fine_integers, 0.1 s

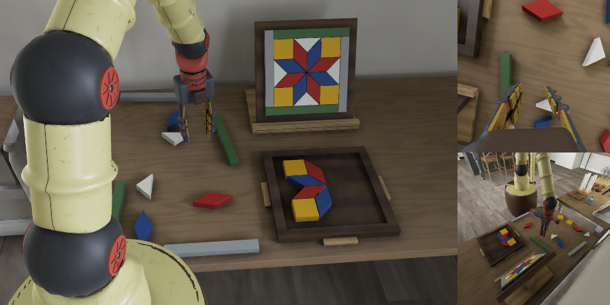R 588 -165 76, -1 0 -100, -31 95 0, 53. Base. Camera -317 -177 870, 72 -6 -70, -8 -100 0
58782,-16549,7597,4936,-30964,38,5266,0,0,0

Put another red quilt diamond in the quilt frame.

61053,-11375,7633,5870,-30835,-101,5267,5,-7,1
